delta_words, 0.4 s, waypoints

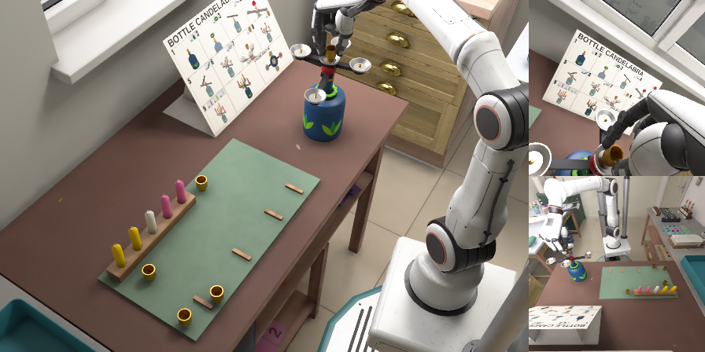R 174 877 1198, -1 100 0, -68 0 73, 0, tips 5 52 177, 38 81 178, 9 63 99, -14 59 88, -30 58 79. Camera 1934, 1 75 66, 100 -1 0

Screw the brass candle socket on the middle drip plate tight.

R right 0t517509497i492491495m500500500r500500500l500500500
